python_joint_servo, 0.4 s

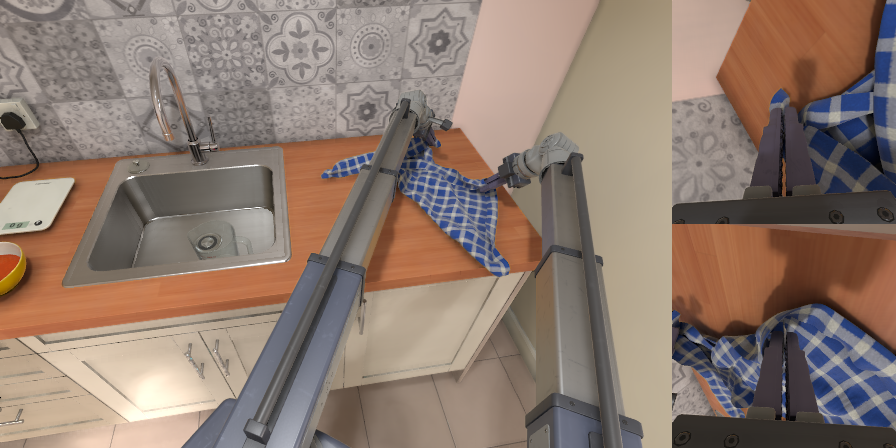R joints -15 226 227 29 -72 -125, 917 178 949, 18 53 -83, -66 -56 -50, 3. L joints 17 231 231 20 -55 72, 1026 396 963, 63 -10 -77, -78 -12 -62, 2. Torso joints 659. Camera 27 49 1611, 56 41 -72, 59 -81 0
right.servo_j([-0.263, 0.226, 0.227, 0.511, -1.255, -2.180])
right.gripper.move(0.003)
left.servo_j([0.294, 0.231, 0.231, 0.348, -0.961, 1.254])
left.gripper.move(0.002)
torso.move(0.659)

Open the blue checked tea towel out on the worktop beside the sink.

right.gripper.move(0.000)
left.servo_j([0.240, 0.233, 0.233, 0.062, -0.921, 1.396])
left.gripper.move(0.000)
